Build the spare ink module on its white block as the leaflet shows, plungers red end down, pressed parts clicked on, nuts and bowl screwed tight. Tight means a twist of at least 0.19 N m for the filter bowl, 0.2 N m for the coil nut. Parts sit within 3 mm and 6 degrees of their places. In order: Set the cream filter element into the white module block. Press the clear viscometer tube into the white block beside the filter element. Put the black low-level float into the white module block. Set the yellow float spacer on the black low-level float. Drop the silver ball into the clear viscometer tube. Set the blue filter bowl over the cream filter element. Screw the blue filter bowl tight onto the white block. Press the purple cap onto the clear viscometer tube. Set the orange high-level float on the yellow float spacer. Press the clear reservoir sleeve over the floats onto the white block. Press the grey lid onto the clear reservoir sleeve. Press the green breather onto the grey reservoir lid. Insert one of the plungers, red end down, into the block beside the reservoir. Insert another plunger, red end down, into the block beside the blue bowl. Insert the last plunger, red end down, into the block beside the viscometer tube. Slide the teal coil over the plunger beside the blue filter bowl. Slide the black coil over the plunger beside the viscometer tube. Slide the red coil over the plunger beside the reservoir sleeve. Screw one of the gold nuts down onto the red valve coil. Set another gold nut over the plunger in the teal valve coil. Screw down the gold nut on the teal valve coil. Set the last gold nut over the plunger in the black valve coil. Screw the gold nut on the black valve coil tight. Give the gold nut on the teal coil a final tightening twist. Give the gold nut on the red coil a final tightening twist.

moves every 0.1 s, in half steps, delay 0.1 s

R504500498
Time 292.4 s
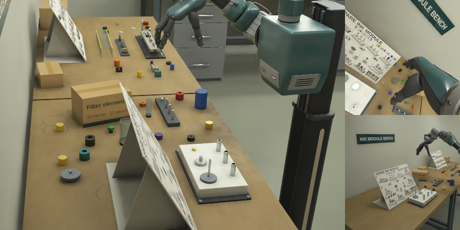C526 R516610597500600500404501471096t515488623i521606624m504606625r487607622l472604602e519572684

hold
Ri501500500r500489501l500498501
Ri502500500m501500500r500458494l502476507
Ri502500500m502500500r502437467l506446496
Rm502500500r503449447l507439468
Rr502476456l505461455
Rr501496479l501489465
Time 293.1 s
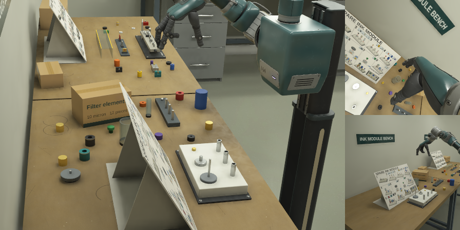C526 R516610597501600500404501471096t515488623i523605624m506606625r489543591l477550598e519572684

Rl500501484
Ri501498501r500501495
R498500505t500506501i500491501m500494500r500501496l501500497
R494500514t500511501i500486501m500488500
R481508533t500511501i500488500m500488500
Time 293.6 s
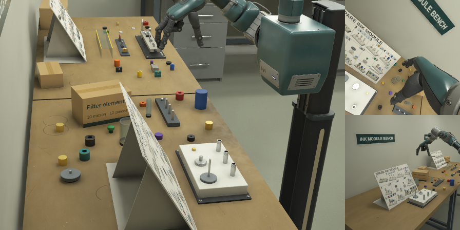C526 R516610597500600500404501471096t515489623i524602625m506605625r490540567l479539561e519572685

R468520551t500512500i500490500m500488500l500500499
R453536573t500513500i500489500m500488500
R441550590t500513500i500489500m500488500
R434558603t500513500i500489500m500488500
R434562605t500511500i500488500m500488500
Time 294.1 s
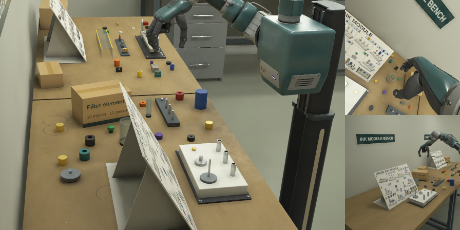C526 R506616612501600500404501471059t515509624i523582626m506585625r490540566l479539560e516580701

R433562604t500510500i500495500m500489500e514562612
R433564604t500502500i500495500m500495500
R433564604t500502500m500497500
R434564605t500499500
R434562605t501512498i500494499m500493498r500500498l500500499
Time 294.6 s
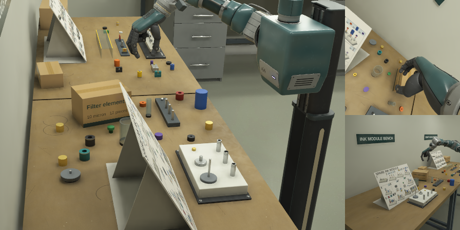C526 R486635643501600500404501470036t515520624i523571626m506571625r490540566l479539560e522600734

R431562605t500502500i501500500m500499500r500501500l501500500
R431562605t500508499i500497499m500497499r500500499l500500499
R432562606t499497501i500503500m500503501r500500501l500500501e552536559
R434564605499502503500
R433564604
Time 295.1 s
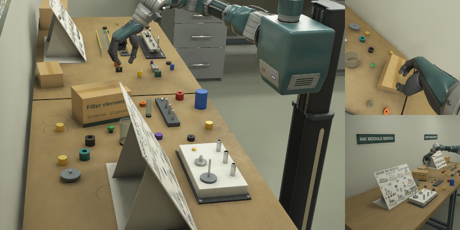C526 R470650668501600500404501470026t515527624i524568625m506568625r490540565l479539559e532610748

R435570600t500498500
R439576594501500502500
R451580578
R463578558
R479564534
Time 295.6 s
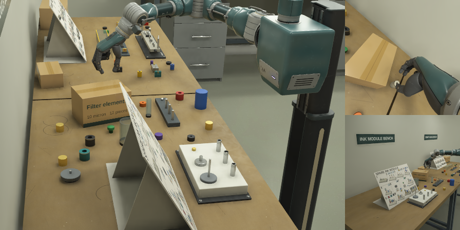C526 R452671694500600500404500471032t515523624i524570625m506570625r490540566l479539560e539618755

R491548514
R499528503
hold
hold
R504498498
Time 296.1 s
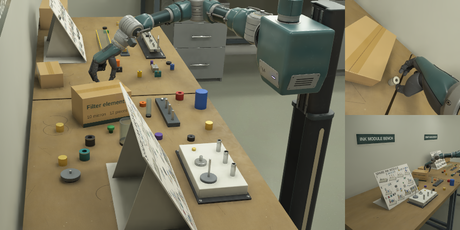C526 R450680698500600500404500471032t515523624i524570625m506570625r490540566l479539560e539620755

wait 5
R505496497
hold
hold
hold
R499508498
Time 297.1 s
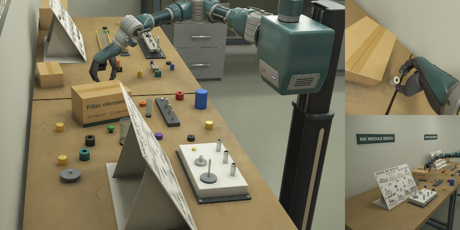C526 R450680697500600500404500471032t515523624i524570625m506570625r490540566l479539560e539620755

R500518500
R498532501
R498538501
R500536500
R502530499t500503500i500498500m500497500e494500497
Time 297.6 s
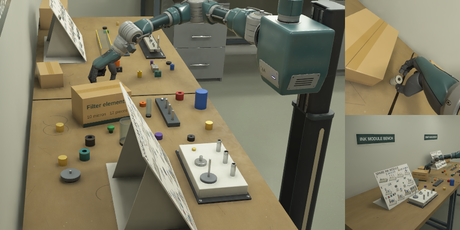C526 R449687698500600500404500471032t515523624i524570625m506570625r490540566l479539560e538621755

R502520499t500505500i500492500m500495500
R502512499t500505500i500496500m500495500
R502508499t500505500i500495500m500495500
Rt500504500i500496500m500495500
Rt500504499i500498500m500498499l500500499
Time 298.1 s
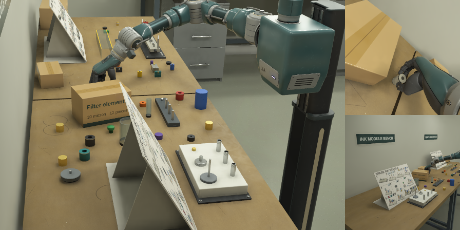C526 R449691698500600500404500471022t515528625i524565625m506565626r490540566l479539560e537622754

Rt501509497i499497499m500496498r500500497l501500497
Rt501514496i499495498m500494497
R504498498r500500497
R504496498t500509498m500495498r500500497l501500497
R504484498i499496499r500500497
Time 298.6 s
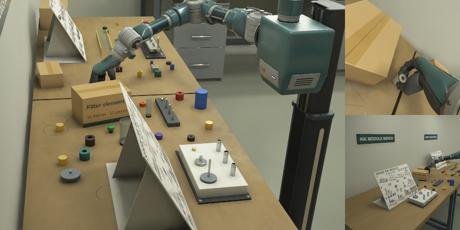C526 R449691698500600500404500471020t515529624i524563625m506564625r490540563l479539557e537622754

R504466498r500500497
R504438498r500500497l500500498
R504414498
R507390492
R515376481r500501498l500501498
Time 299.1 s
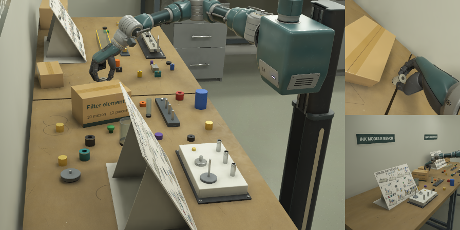C526 R449677698500600500404500471020t515529624i523563625m506564625r491540559l479539553e539619755

R531376456
R548392432
R564428407t501512497i500495499m500494498r499501499l500501499e483474484
R574462393t501513497i499494499m500493498e474478477
R581492384t501514496i499494498m500493497r499501499e470480473
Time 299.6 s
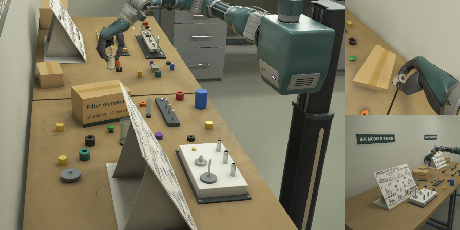C526 R460652682499600500404499471020t515529624i524563625m506564625r490541557l479541551e537613754

R582510382m500492497r500502499l500501500
R582518382
R582518382
R582518382
R582520382500500500500e438480413
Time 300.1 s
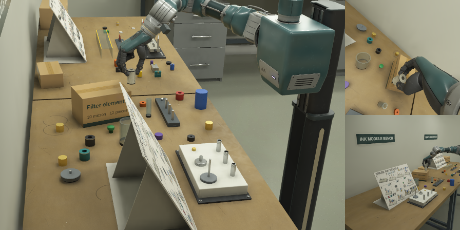C526 R480655652499600500404499471019t515529624i524563625m506564625r490543556l478542551e526609743

R582520382
R583518383
R583518383
R583516383
R582518382
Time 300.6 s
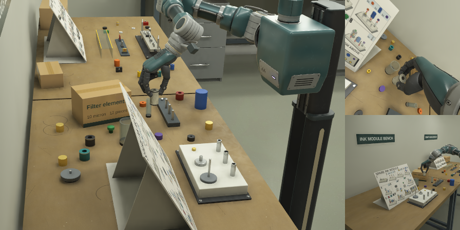C526 R503660619499600500404499471019t515529624i524563625m506564625r490543556l478542551e508605707

R583520383
R581518384
R580518390
R573518398
R565518409498498501500
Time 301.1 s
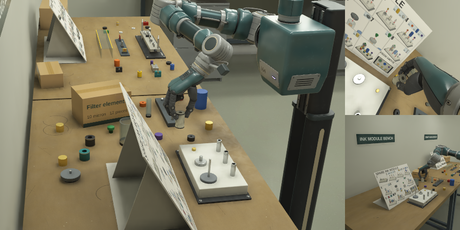C526 R523665591499600501404500471019t515529624i524563625m506564625r490543556l478542551e507606670

R556516423
R547516434t500509498i500497499m499494498
R538518448e520528440
R529518460e516540453
R518516475e511536469
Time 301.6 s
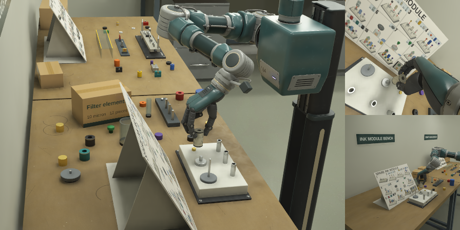C526 R534669576499600500404499471020t515529624i524563625m506564625r490543556l478542551e512609653

R511512487e507522483
R505508497
hold
hold
hold
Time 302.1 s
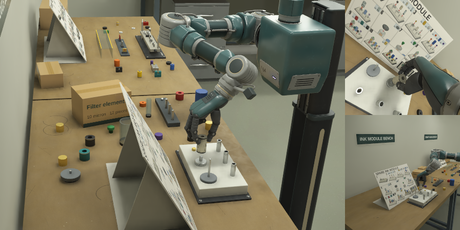C526 R535672573499600500404499470020t515529624i524563625m505564625r490543556l478542551e513614649

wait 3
R502500499501502502500
hold
R504504498503500501500
R504508498
R504512498504500500500
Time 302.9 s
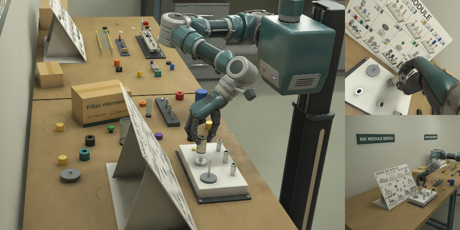C526 R535672573498600501404499471020t515529624i524563625m505564625r490543556l478542551e513614648

R504512498504500500500
R504512498504500500500
R504510500
R503510501
R503510501e498518501
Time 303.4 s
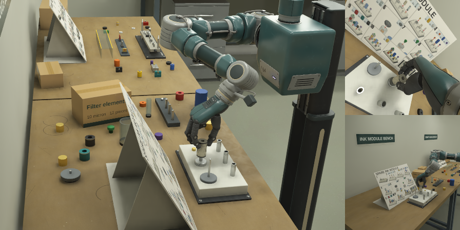C526 R536675572498600504404500471020t515529624i524563625m505564625r490543556l478542551e514615646

R502510499e496530505
R502510499e497530504
R501510502e499524503
R501510502
R503510501
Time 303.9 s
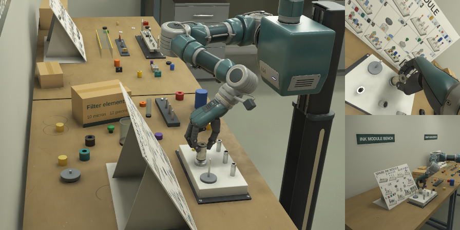C526 R536678573498600504404500471020t515529624i524563625m505564625r490543556l478542551e514622647

R503510501
R503510501
R502510499
R502510499
R503498501t500511497i499496500m501493498
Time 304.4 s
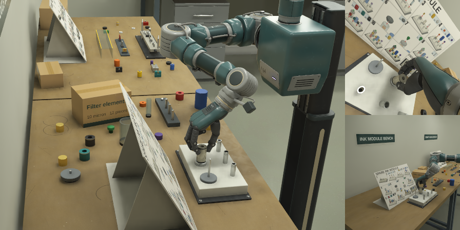C526 R536680572498600504404499471019t515529624i524563625m505564625r490543556l478542551e514622647

hold
hold
Ri499496499m500493497
hold
hold
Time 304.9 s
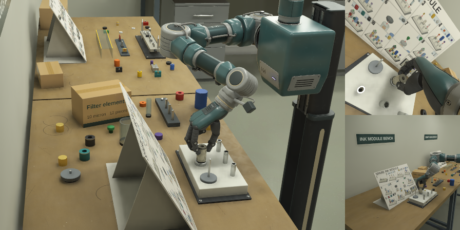C526 R536680573498600504404500471019t515529624i524563625m507565625r490543556l478542551e514622647

Rt500506499i500498500m500496499
R502498499t500501500i500500501m500500501
Rt500499500i500501500m500501500
R503498501t500498500i500502500m500502500
R501496502i500503499m500502499
R501494502t500497500i500503500m500503500
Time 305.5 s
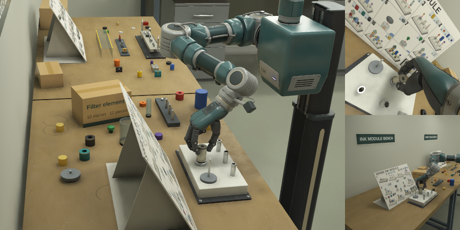C526 R536679572498600504404500471024t515527624i524565626m507567626r490543556l478542551e514622647

R499484503t500496500i500506500m500503500r500499504l501498502
R496472509t500497500i500504500l500499503
R479460529r500497504l501498506
R459456551t500502500i499498500m500499500r500498507l500499507e471468565
R436464579499502498500t501507499i499496499m500497499l501499505e465466596
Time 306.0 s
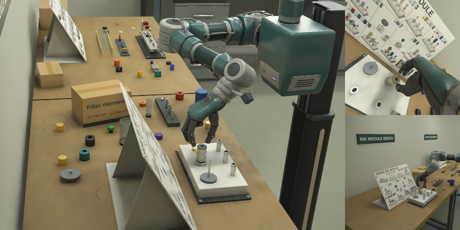C526 R533673576498600504404499471031t515524624i524570626m507570626r490540561l479540556e512619650

R421476599499504498500t500503500i500497500
R414486611499504498500t500505499i500497499m500497499
R416492615498504501500t500499500i501500500m500499500
R422496618498506501500i500501500
R430498623500506500500
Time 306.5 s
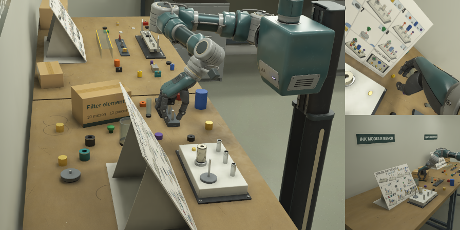C526 R512668603499600502403500474022t515529624i524566625m507566625r490540566l479539559e504613681

R440498629499504498500
R450496633500504500500
R461496636500506500500
R471498638500506500500
R478502638500504500500
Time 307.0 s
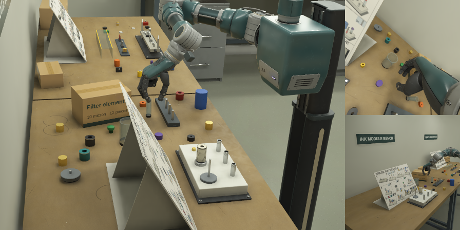C526 R498668637500600501402500478025t515527624i524567625m507567625r490540566l479539559e512614721

R483506634500504500500
R487514616500504500500
R490524592
R495530555
R498528526
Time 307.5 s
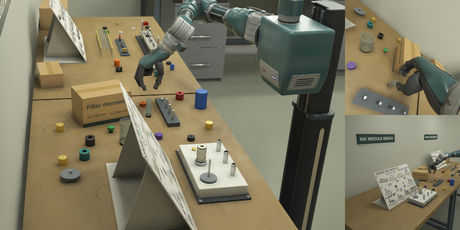C526 R494672668500600500402500481025t515527624i524567625m507567625r490540566l479539559e536619753

R499518507
hold
hold
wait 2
R503508496
R503518496
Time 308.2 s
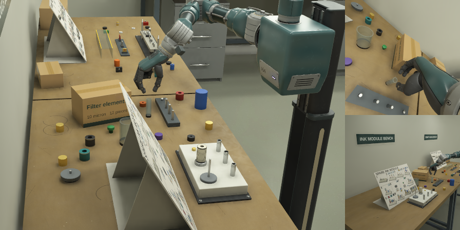C526 R493675669500600501402500481025t515527624i524567625m507567625r490540566l479539559e537620754

R504530495
R504538495
R504538495
R504532498t500502500i500498500m500498500
R504522498t500507500i500492500m500496500
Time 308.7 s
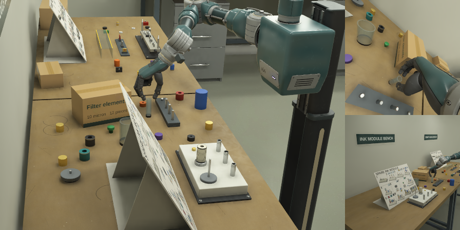C526 R494683668500600501402501481024t515527624i524567625m507567625r490540566l479539559e536623753

R504514498i500495500m500496500
Rt500503500i500495500m500496500
R502502499t500498500i499500500m500495500
Rt500503499i499498499m500499499
Rt501513496i499495498m499497498r500501498l500500498
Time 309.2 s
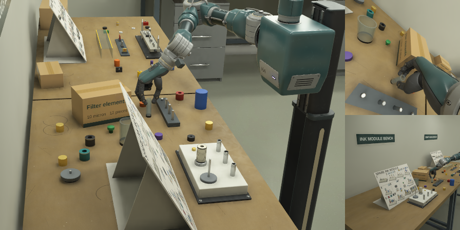C526 R494686668500600500402500481015t515531624i524561626m507562625r490540566l479539559e536624753

Rt502520493i499491497m499495497r500500497
Rt502517495l501500497
R504496498t502516495m500493497r500500497
R504486498i498490497r500500497l501501497
R505472493r500500497
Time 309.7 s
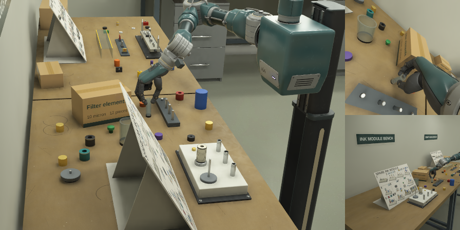C526 R494686668500600500402501481012t515535623i524561625m506561624r490540562l479539557e536624753

R513454477t501516494r500500497l500500498
R522444457500496500500t501517494r500501497l500500498
R532446433500490500500i499489496m500492497l500500498
R542458417500486500500t502518494l500501498e445474443
R550472406500482500500r499501498e437476432
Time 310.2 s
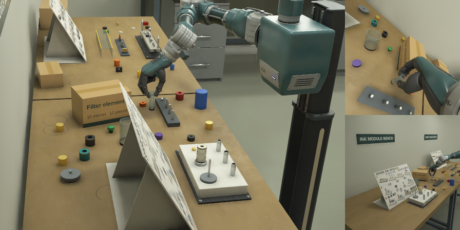C526 R499674658500600500403500477011t515535624i524561625m506561624r491541558l479540553e527619745

R550482401500480500500e436482423
R551490400500478500500
R551492400500476500500t502518493r500502499l500501499
R553494399500474500500
R552494402500476500500
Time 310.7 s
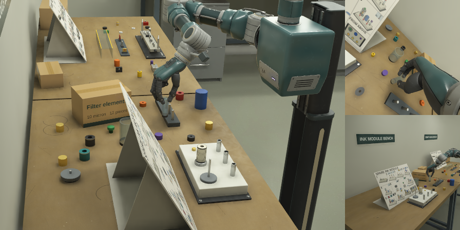C526 R510671636500600501408500461011t515535624i524560625m507561624r490542556l478541551e514616726

R552494402500476500500
R550496403500476500500
R547498405500478500500
R546498412499482498500
R543500423497486499500
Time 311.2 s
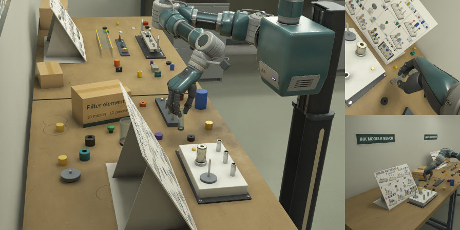C526 R522670611500600501418501442011t515535624i524560625m507561625r490543556l478542551e505615699

R535502434498488501500
R528506447500492500500
R521508459500496500500
R515510474
R509510486498498501500
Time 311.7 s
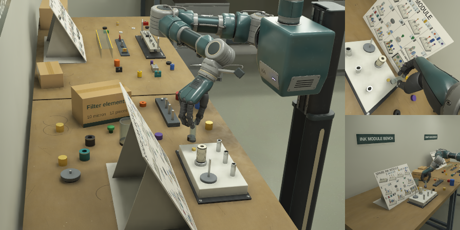C526 R530671594500600501424501435011t515535624i524560625m507561625r490543556l478542551e504616680

R506508494
hold
R502500499t503517494i497489496
hold
hold
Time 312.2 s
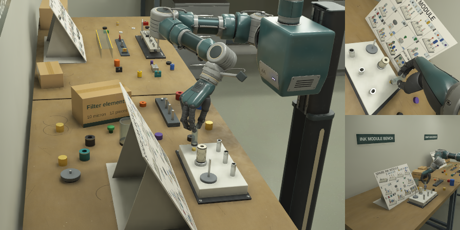C526 R531672593500600500425500434011t515535624i524560625m507561625r490543556l478542551e504617679

hold
hold
R504502498
R506506499499500503500
R506510499498500505500
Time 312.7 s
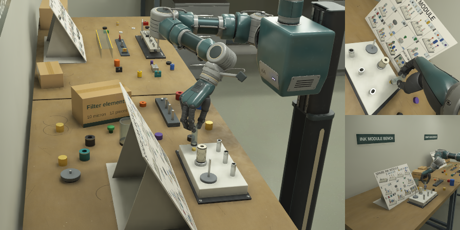C526 R531672593500600500425500434011t516534624i523561625m507561624r490543556l478542551e504617679

R506512499498500505500
R504510498
R504510498
R502510499
R502510499
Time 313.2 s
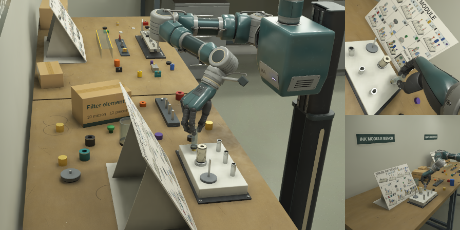C526 R531676593497600499425497434011t516534624i523561625m507561624r490543556l478542551e504619678

R502510499
R504510498
R504510498
R502500499
hold
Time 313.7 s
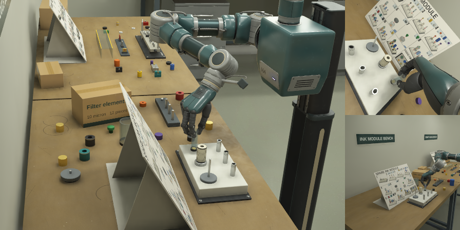C526 R531677593497600499425497434011t516534624i523561625m507561624r490543556l478542551e504620678

R502500499
hold
hold
hold
R504504498
R504508498t502527488i498484494m499489495
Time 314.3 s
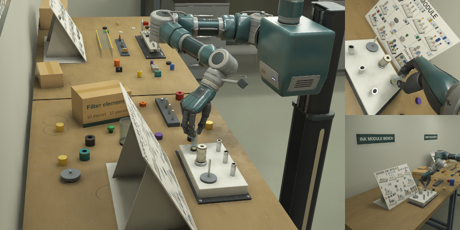C526 R531677593497600499425497434011t516534624i523561625m507561624r490543556l478542551e504620678

R503510501t503532484i497481492m499486493
R503512501t504533484i497480492m499485493
R502516499
R502518499m499484493
R503520501
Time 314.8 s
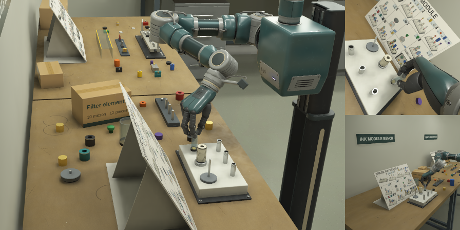C526 R531677593497600498425497434009t515536623i526559625m507561624r490543556l478542551e504620678

R503522501
R503522501t505533484i495483493
hold
hold
R504524503t506539478i494479491m498480490
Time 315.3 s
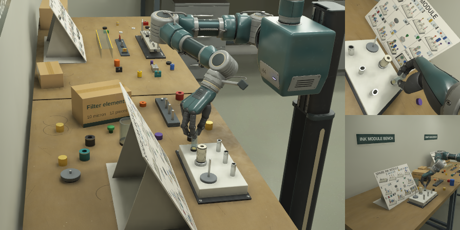C526 R531677592497600498425496434009t514536623i526560625m507561624r490543556l478542551e504621678

R504528503t507540476i494478490m498479489
R504530503
R503530501t508542475
hold
R503530501
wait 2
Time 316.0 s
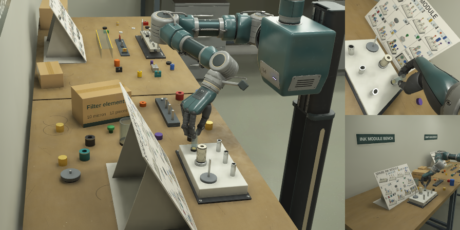C526 R531678593496600498425495435010t512535623i523559625m509561624r490543556l478542551e504621678

R503518501t504523491i499488496m498489496
R503508501t501500500i500499500m500499500
R503504501t500499500i500501500m500501500
R503504501t500499500i499502500m501502500
R503502501t500499500i499503500m501502500
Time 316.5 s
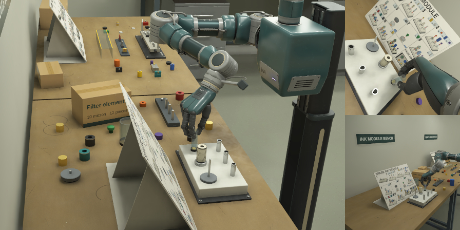C526 R531678593497600499425497434014t512532623i523560625m508562624r490543556l478542551e504620678

R503498501t500498500i499503500m500502500
R503484501t500497500i499504500m500504500
R503470505t500496500i500504500m500504500
R503456523500494500500t501493500i501507500m499505500r500499502l500499501
R502456546500484500500t502495500i501504500r500498506l501498505
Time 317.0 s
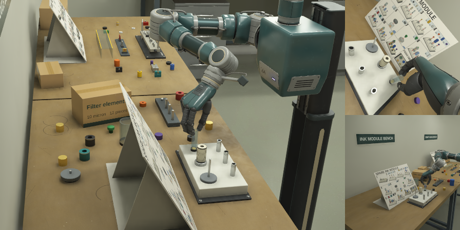C526 R532674594497600499425497434023t512528623i523566625m509568624r490543556l478542551e504618679

R498488573500464500500t502496501i501502500m498502501r500498505l500498504
R499528591501446497500r500497505l501498504
R498554594503436496500t501499501r500498503l501498503
R498560587504432498500r500499503
R501560574502440499500l500500502
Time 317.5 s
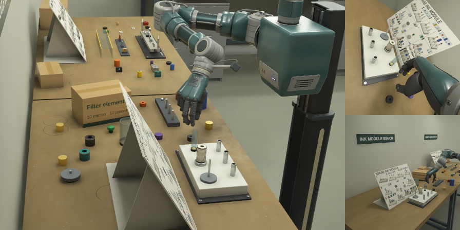C526 R531678616499600500463499407032t515523625i524570625m507570625r490539563l479538557e509620716

R500558564500450500500r500500502
R501546545500468500500r500501501
R501532527500484500500r500501501l500501501
R503516510502494499500r500501501
R501506502
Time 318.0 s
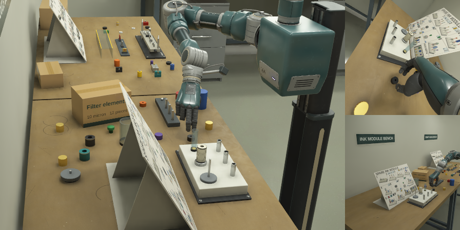C526 R531689627500600499487499401032t515523625i524570625m507570625r490540565l478539559e516623730

hold
hold
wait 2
R503512496
R504524495
R503534494
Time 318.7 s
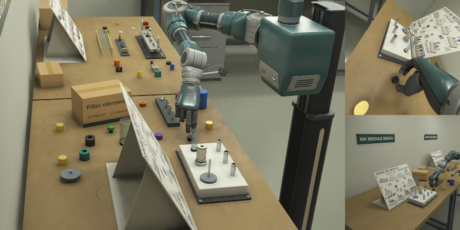C526 R530690627500600500487500401032t515523625i524570625m507570625r490540566l478539559e516623730

R503536496t500504500i500498500m500497500
R503532496t500506500i500496500m500495500
R504522498t500506500i500496500m500495500
R504510498t500505500i500495500m500494500
Rt500505500i500496500m500495500
